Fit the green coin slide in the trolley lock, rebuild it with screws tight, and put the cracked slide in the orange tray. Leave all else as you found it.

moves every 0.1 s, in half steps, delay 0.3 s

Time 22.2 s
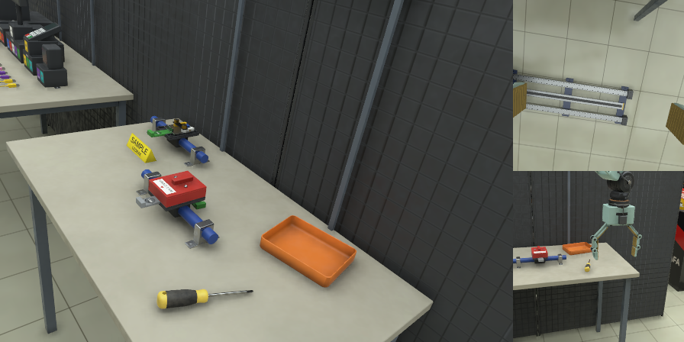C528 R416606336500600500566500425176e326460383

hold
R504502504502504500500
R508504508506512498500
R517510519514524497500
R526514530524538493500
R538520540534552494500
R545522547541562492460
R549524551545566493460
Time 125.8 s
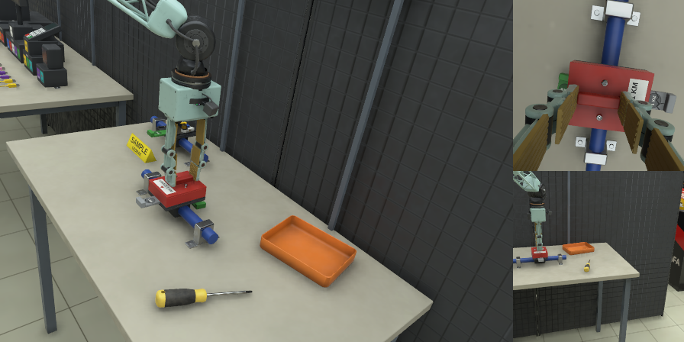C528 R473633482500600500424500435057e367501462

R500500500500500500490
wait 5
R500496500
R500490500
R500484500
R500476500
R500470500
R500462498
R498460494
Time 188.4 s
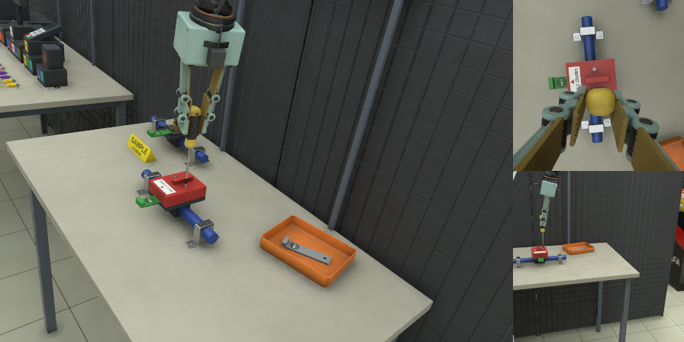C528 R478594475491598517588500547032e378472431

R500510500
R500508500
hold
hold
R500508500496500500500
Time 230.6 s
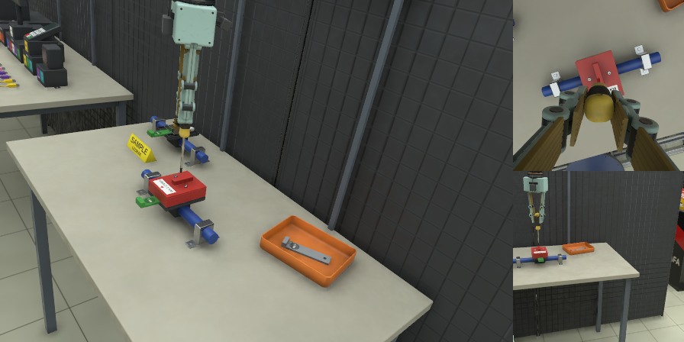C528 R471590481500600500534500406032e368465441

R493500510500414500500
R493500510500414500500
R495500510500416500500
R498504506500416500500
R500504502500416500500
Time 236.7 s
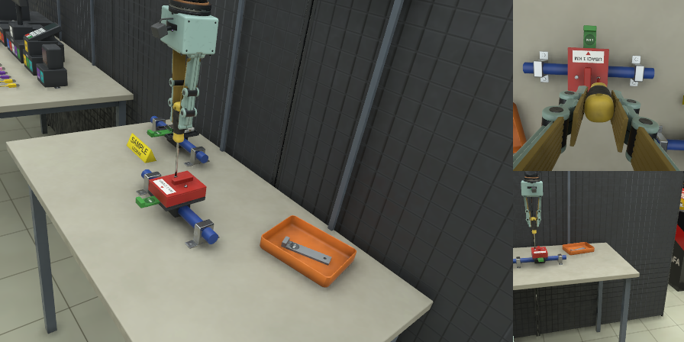C528 R469596486500600500442500582032e368467444

R498498502500420500500
R498500500500418500500
R498500500500418500500
R498500500500418500500
R498500500500416500500
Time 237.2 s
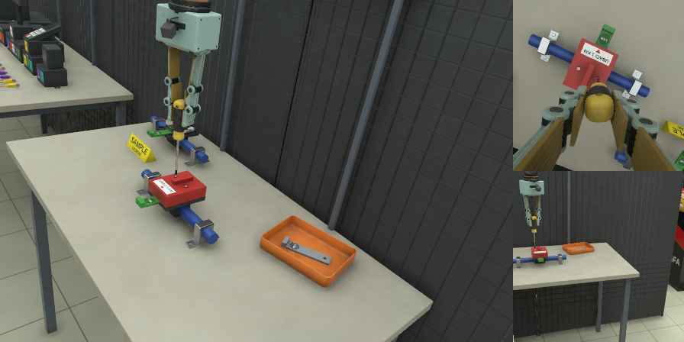C528 R468594487500600500412500547032e367466444

R496500500500416500500
R496498500500416500500
R498498500500418500500
R500500498500418500500
R500500498500416500500
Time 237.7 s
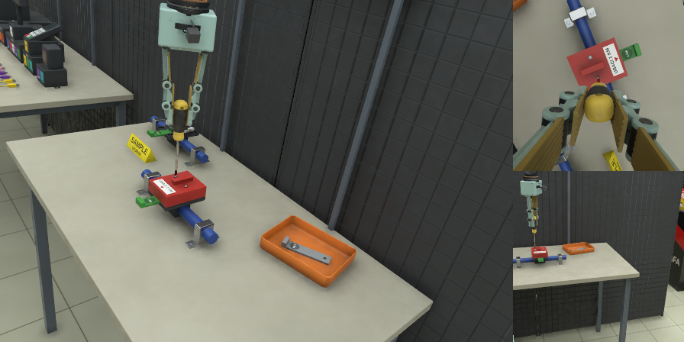C528 R468595487500600500404500473032e367466444

R498500498500416500500
R498498498500416500500
R498500498500416500500
R500500498500416500500
R500500498500418500500
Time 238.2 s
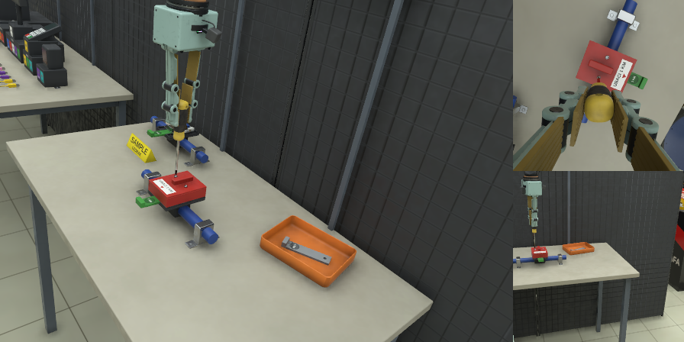C528 R467594486500600500449500414032e367465443

R500500496500416500500
R500500496498416500500
R500500498498416500500
R502500500500418500500
R502500498500418500500
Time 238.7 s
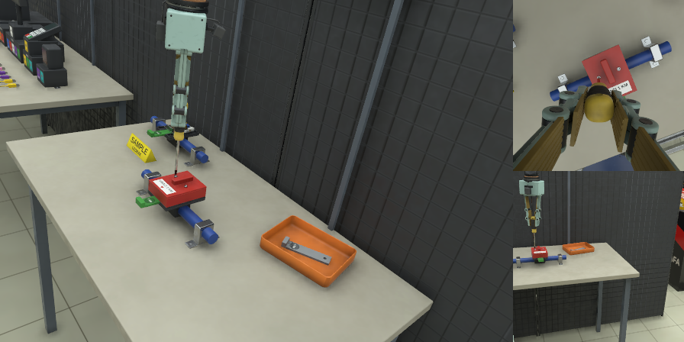C528 R467595485500600500524500403032e367465443

R502498498500416500500
R502498498500416500500
R502500498500416500500
R502500500500416500500
R502500500500416500500
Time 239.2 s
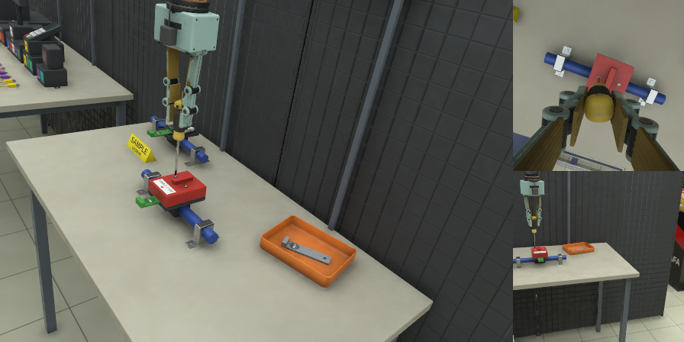C528 R468594485500600500584500446032e367465443

R502498500500416500500
R502500500500418500500
R502500502500418500500
R502502502500420500500
R502508500500444500500
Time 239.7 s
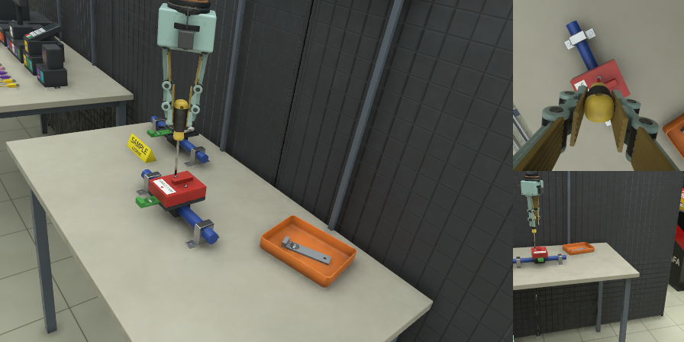C528 R468595485500600500598500520032e367466443

R500512500
R500510500500522498500
R498504498500560500500
R498504498500580500500
R498504498500586500500
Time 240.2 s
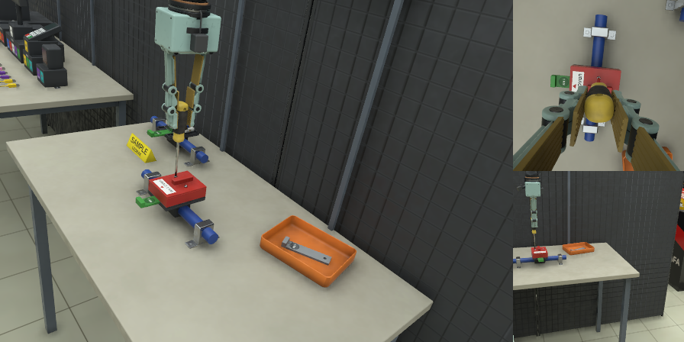C528 R469596485500600500579500561032e368466443

R498504500500586500500
R500504500500586502500
R498504500500586500500
R498504500500586500500
R498504502500584500500
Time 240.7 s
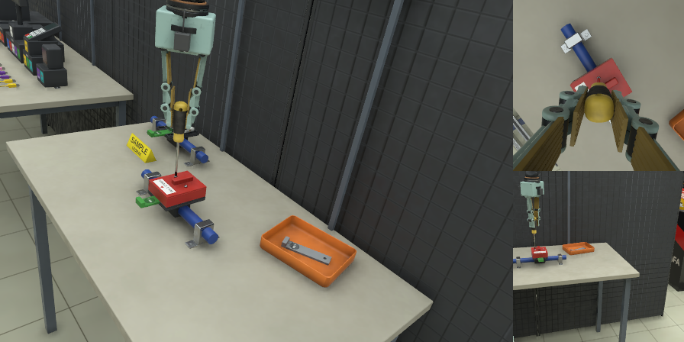C528 R468596485500600500600500495032e367465443

R498504502500584502500
R498504502500586500500
R498504502500586500500
R500504502500584500500
R500504502500584500500
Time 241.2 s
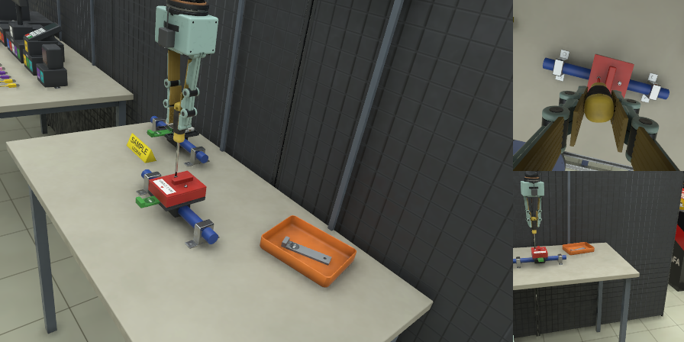C528 R467596485500600500568500427032e367466443

R500504502500586500500
R500504502500586500500
R500504502500584500500
R500504502500584500500
R502504502500584502500
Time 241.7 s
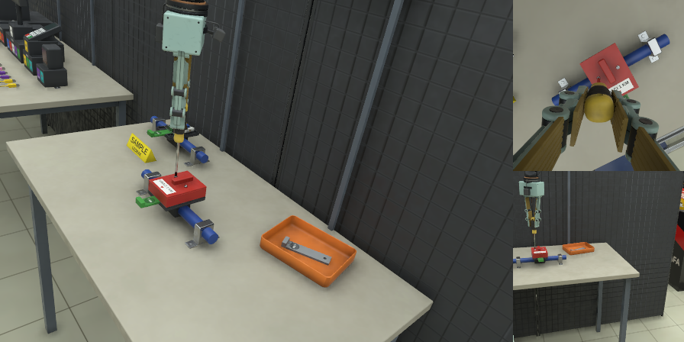C528 R467596486500600500497500400032e367465443

R502504502500584500500
R502504502500586500500
R502504502500586500500
R502504502500584500500
R502504500502584500500
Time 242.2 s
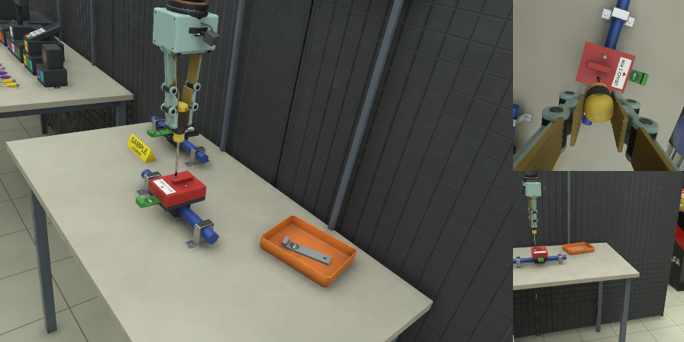C528 R467596486500600500429500429032e367466444

R502504500502584500500
R504504500500584500500
R504504500500584500500
R502504500500586500500
R502504498502586500500
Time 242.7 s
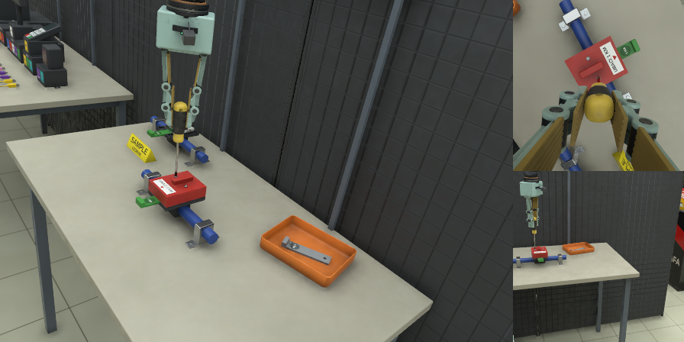C528 R468596486500600500400500499032e367466444

R502504498500584500500
R504504498500582500500
R502504500500562500500
R502504500500532500500
hold
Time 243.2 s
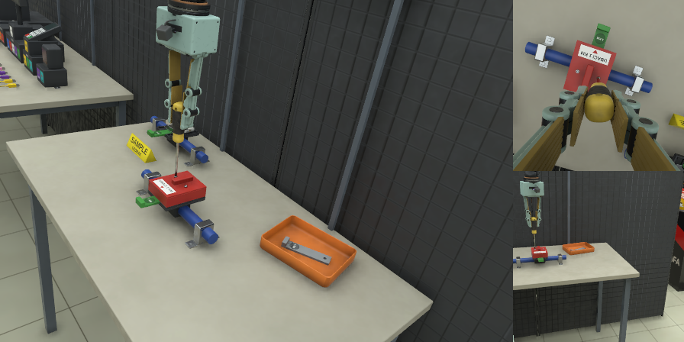C528 R468596486500600500427500568032e368466444

hold
hold
R500496500
R500490500500494500500
R498490500500466500500
R498494500500434500500
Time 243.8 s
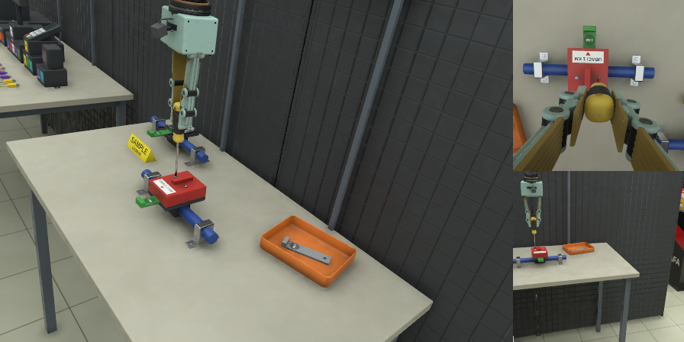C528 R469596486500600500443500582032e368467444

R498500500500418500500
R498498502500416500500
R498498502500418500500
R498498500500418500500
R498500500500416500500
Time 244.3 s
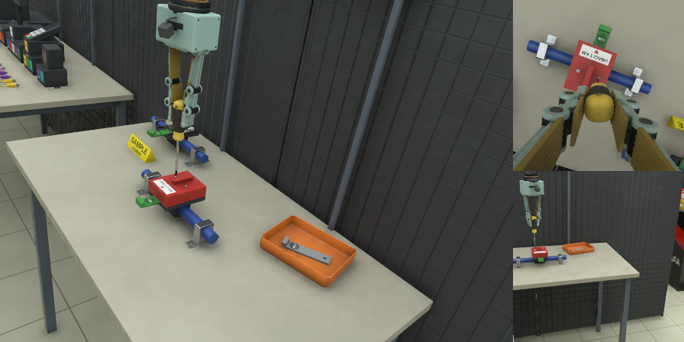C528 R468595486500600500416500554032e367466444

R498500500500416500500
R498500500500416500500
R498500498500416500500
R498500498500416500500
R498498498500418500500
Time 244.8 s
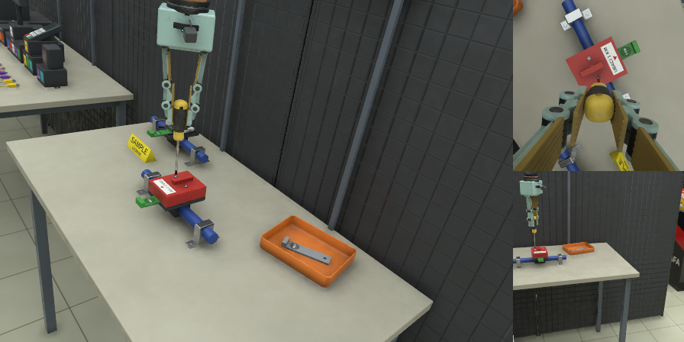C528 R468595487500600500402500480032e367465444

R498500498500418502500
R498500498500416502500
R500500498500416500500
R500498498500416500500
R500498498500416500500
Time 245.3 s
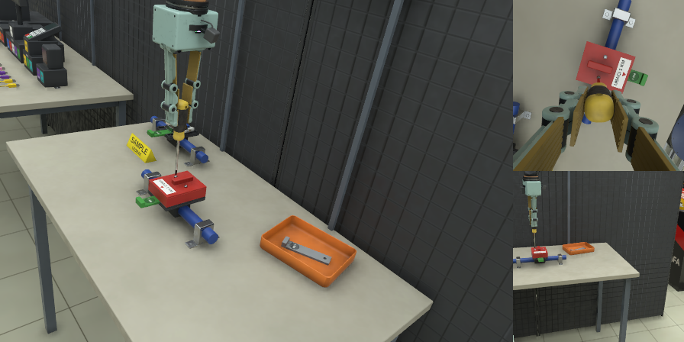C528 R467594486500600500442500418032e367465443

R500502498500416500500
R500500498500416500500
R500500498500416498500
R502498498500416500500
R502500498500416500500
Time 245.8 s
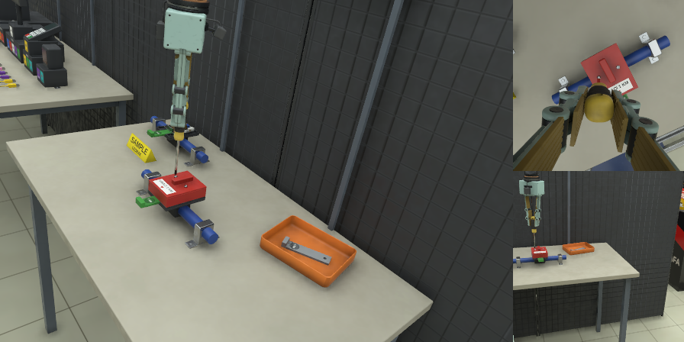C528 R467595486499600500516500401032e367465443

R502500498500416500500
R502500498500416500500
R502498500500418498500
R502500500500418500500
R502500500500416500500
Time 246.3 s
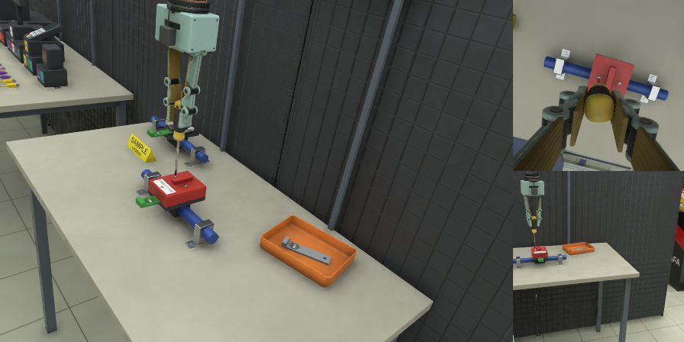C528 R468595485499600500580500440032e367465443

R502500500500416500500
R502500500500416500500
R502500500500416498500
R502502500500418498500
R500506502500444500500
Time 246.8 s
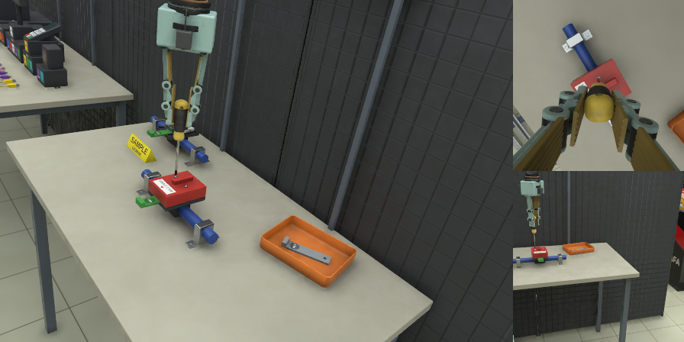C528 R468595485500600500599500512032e368466443

R500510502
R500510500500524500500
R498504498500560500500
R498504498500580500500
R500504498500584502500
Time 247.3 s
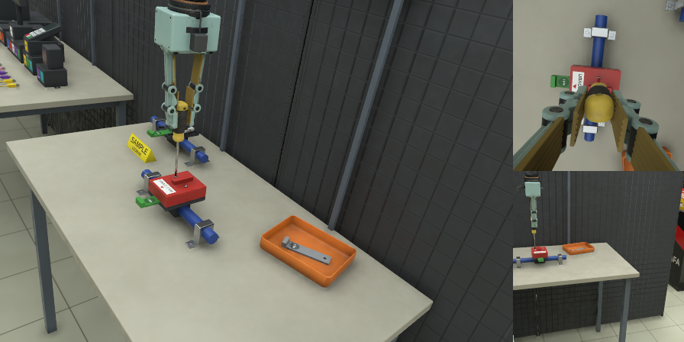C528 R469596485500600500578500563032e368466443

R498504500500586500500
R498504500500586500500
R498504500500586500500
R498504500500586500500
R498504500500586500500
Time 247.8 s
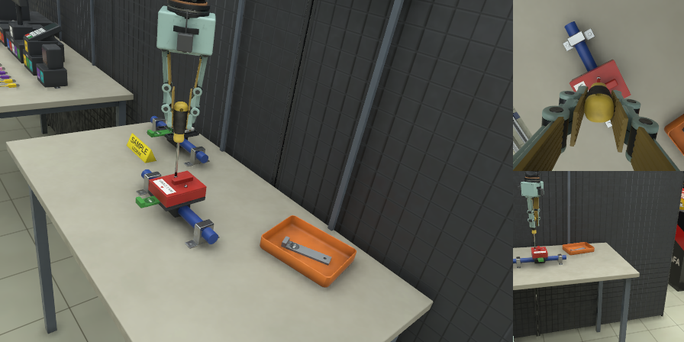C528 R468596485500600500600500502032e368466443

R498504502500586500500
R498504502500586502500
R498504502500586500500
R498504500500584500500
R500504502500584500500
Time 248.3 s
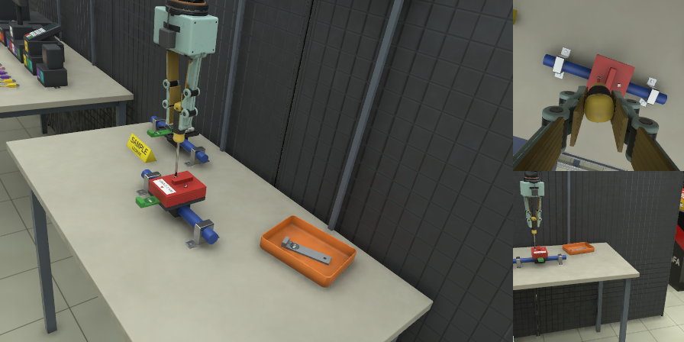C528 R468596485500600500573500432032e367465443

R500504502500584502500
R500504502500586500500
R500504500500586500500
R500504500500586500500
R500504502500584502500
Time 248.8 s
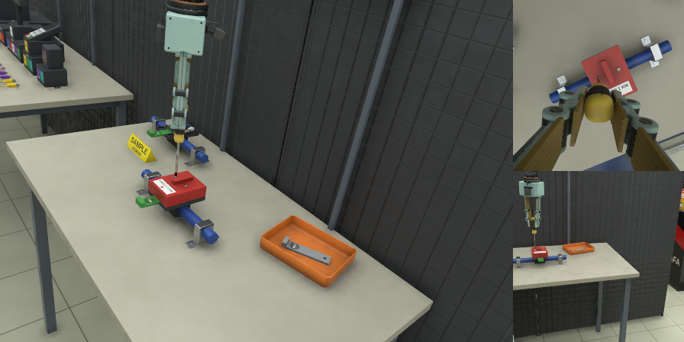C528 R467596486500600500506500400032e367466444

R500504502500584500500
R500504502500586500500
R502504500500586500500
R502504500502584502500
R502504500502584500500
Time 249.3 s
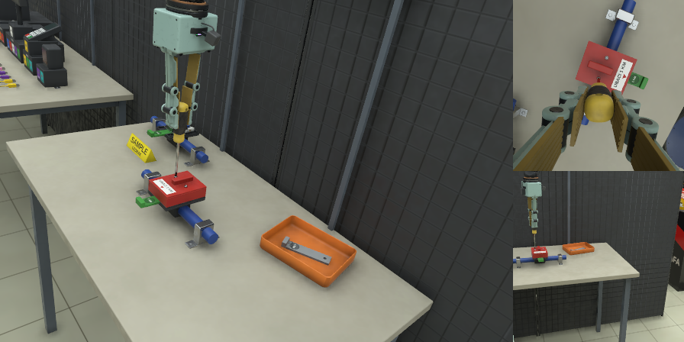C528 R467596486500600500435500424032e367466444

R502504500500584500500
R502504502500586500500
R504504500500584500500
R502504498502584500500
R502504498502584500500
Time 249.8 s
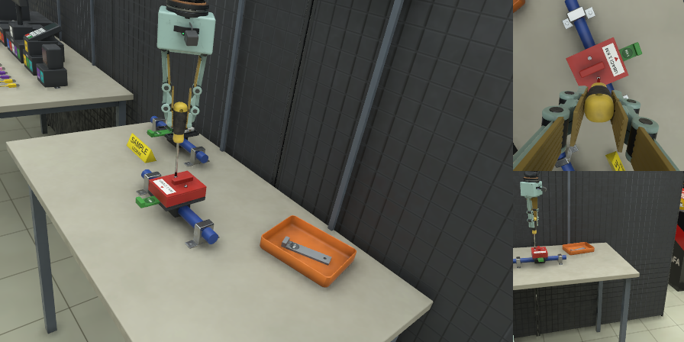C528 R468596486500600500400500491032e367466444

R502504498500586500500
R502504500500584500500
R502504500500562500500
R502504500500530500500
hold
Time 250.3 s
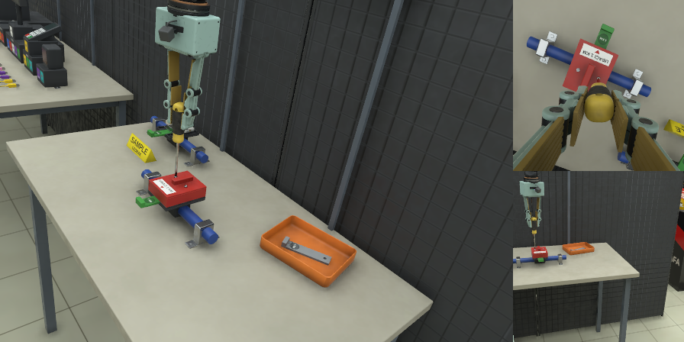C528 R468596486500600500422500562032e368466444

hold
hold
R500496498
R500490498500494500500
R498490500500466500500
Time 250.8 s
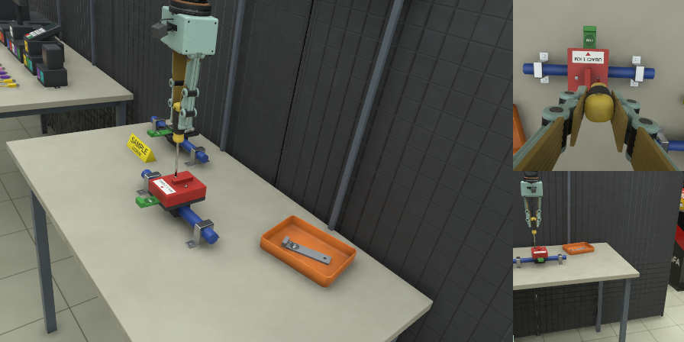C528 R469596486500600500443500582032e368467444

R498494502500436500500
R498500502500420500500
R498498500500416500500
R498498500500416500500
R498498500500416500500
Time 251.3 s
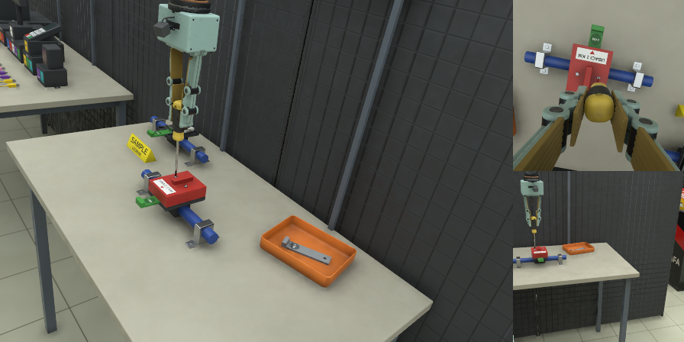C528 R468595486500600500425500566032e367466444

R498500500500418500500
R498500500500418500500
R498500500500416500500
R498500500500416502500
R498500500500416502500
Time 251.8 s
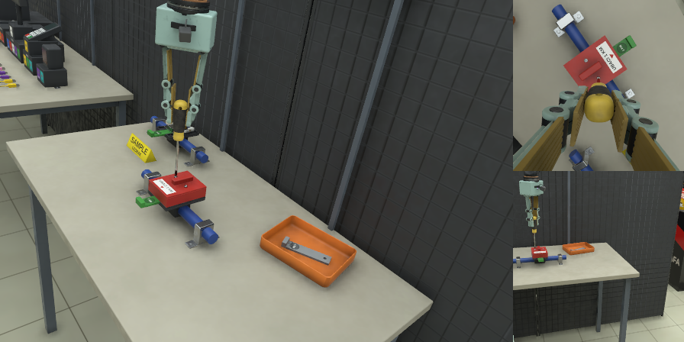C528 R468595486500600500400500496032e367465444

R500500498500416500500
R500500498500416500500
R498498498500416500500
R498500498500416500500
R498498498500418500500
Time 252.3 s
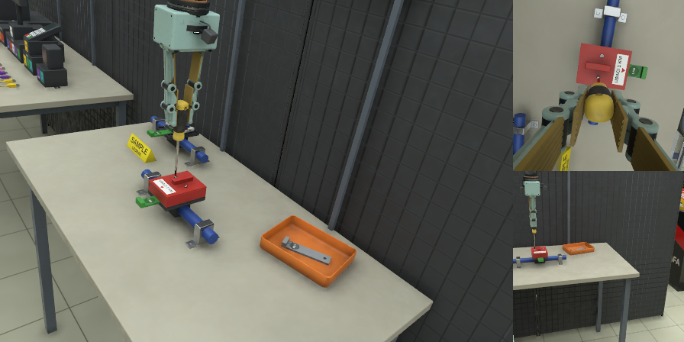C528 R468595486500600500431500428032e367466444

R500500498500418500500
R502500498500416500500
R502500498500416500500
R500500498500416500500
R500500498500416500500
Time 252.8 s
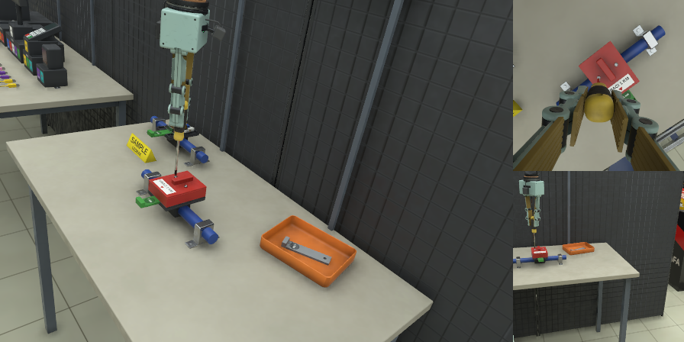C528 R467595486500600500500500400032e367465443

R502500498500416500500
R502498498500416500500
R502500498500418500500
R500498500500416500500
R502500500500416500500
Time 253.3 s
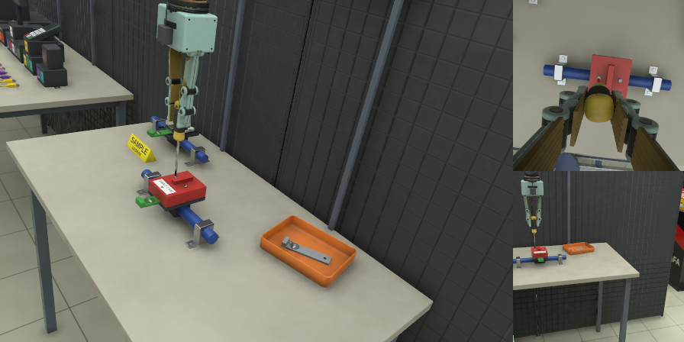C528 R468595485500600500570500429032e367465443

R502500500500416498500
R502500500500416498500
R502498500500416500500
R502500500500418500500
R502504500500420500500
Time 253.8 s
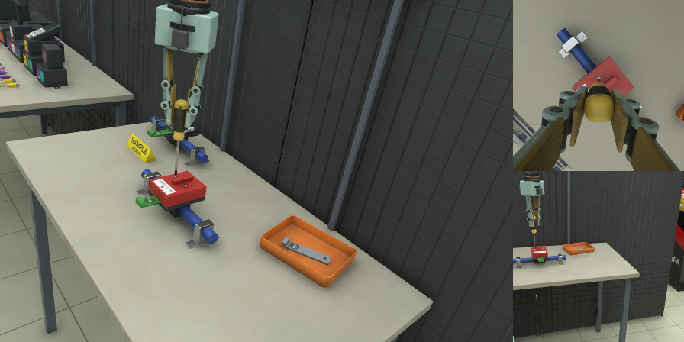C528 R468595485500600500600500497032e367466443

R500506500500444500500
R500510502500478500500
R500510500500524500500
R498504498500560500500
R498504498500580500500
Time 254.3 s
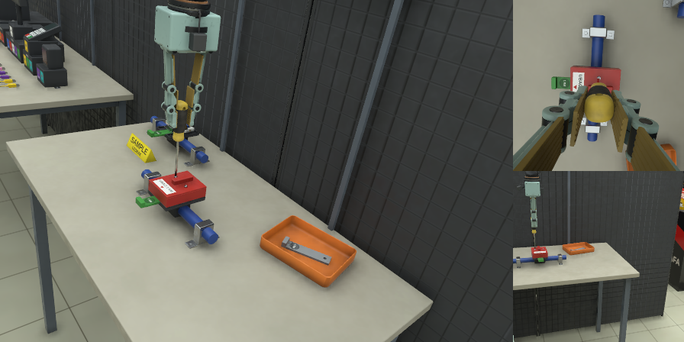C528 R468595485500600500579500561032e368466443

R498504500500584500500
R498504500500586500500
R498504500500586500500
R498504500500586500500
R498504500500586500500
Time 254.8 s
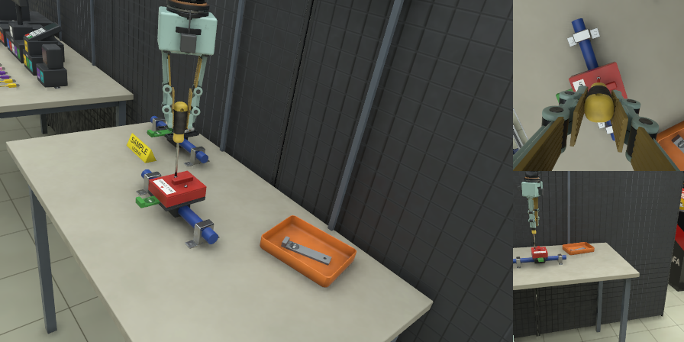C528 R468596485500600500598500517032e367466443

R498504500500586500500
R500504500500586500500
R500504502500586502500
R500504502500586500500
R498504502500584500500
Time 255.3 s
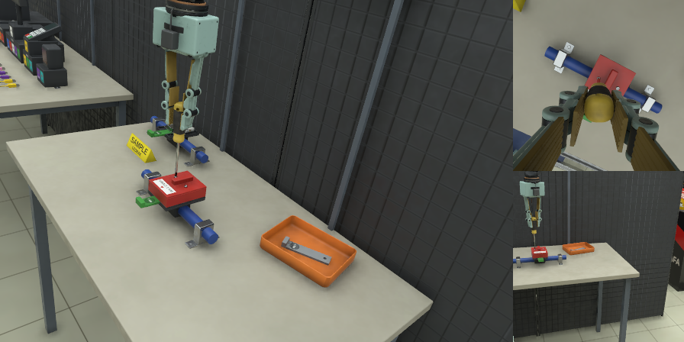C528 R468596485500600500583500444032e367465443

R498504502500586500500
R500504502500586500500
R500506502500584500500
R500504502500584500500
R500504502500586500500
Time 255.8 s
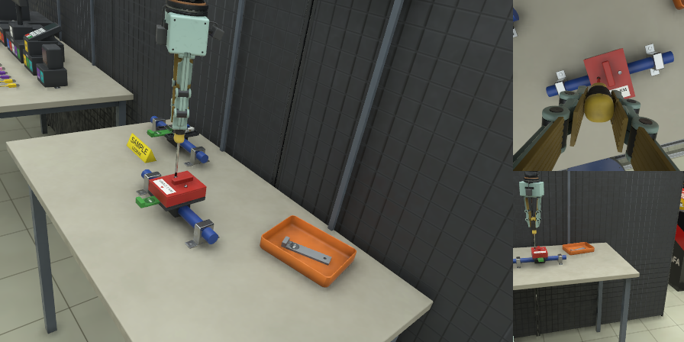C528 R467596486500600500521500402032e367466443

R500504500502586500500
R500504500502586500500
R502504500502584502500
R502504502500584502500
R502504502500586500500
